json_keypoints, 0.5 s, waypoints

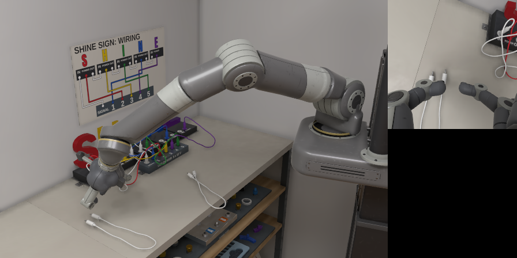R 734 278 79, 43 -23 -87, -13 -97 19, 22, tips 0 -24 158, 30 125 157, 0 22 160, -30 122 159. Base. Camera 57 1248 804, 31 -86 -40, -94 -34 -1
{"arm": {"points": [682.5, 306.2, 183.9, 737.2, 299.1, 75.3, 731.6, 257.8, 83.4], "thumb": [0.0, -23.8, 158.3], "index": [30.3, 124.8, 156.8], "middle": [0.0, 21.9, 160.2], "ring": [-30.3, 122.4, 159.1]}, "base": [0.0, 0.0, 0.000]}

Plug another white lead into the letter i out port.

{"arm": {"points": [618.5, 332.2, 150.6, 712.6, 318.7, 74.4, 704.5, 278.0, 83.4], "thumb": [0.0, -23.7, 158.5], "index": [30.3, 124.7, 156.7], "middle": [0.0, 22.5, 160.1], "ring": [-30.3, 125.3, 156.2]}}
